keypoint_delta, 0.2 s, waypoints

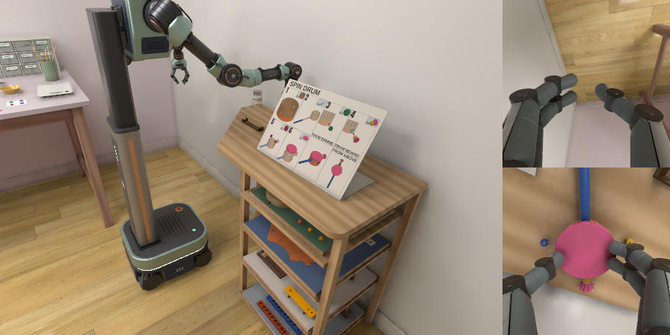R 203 577 1452, 1 100 0, -88 1 47, 53, tips 0 -36 145, 12 35 146, -12 34 146. L -424 533 1900, -5 98 18, -91 3 -41, 21, tips 0 19 146, 12 -19 147, -12 -19 146. Base. Camera 1544, 2 52 86, 100 -3 0

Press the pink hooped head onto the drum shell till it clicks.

R499518500502500496494500501t500500500i500501501m500500501 L502500501495500497503500501t500501500i500500500m500500500 B500500500
